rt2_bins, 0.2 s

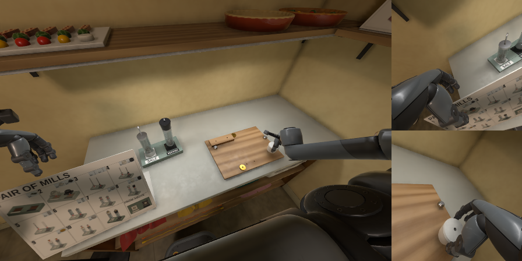R 429 -583 73, 1 -2 -100, 55 -84 2, 32, tips 16 12 123, 26 77 125, 6 44 66, -13 41 58. L 433 355 337, -34 -9 -94, -90 -26 35, 59, tips 17 -9 124, 27 -85 125, 6 -85 125, -16 -85 121. Base. Head -16 47. Camera 127 -23 680, 66 -19 -73, -28 -96 0

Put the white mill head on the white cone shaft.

0 144 154 139 128 128 142 209 128 128 128 128 128 128 128 129 127 128 128 128 128 128 128 128 128 128 96 128 128 128 128 128 128 128 128 128 128 128 128 128 128 128 128 128
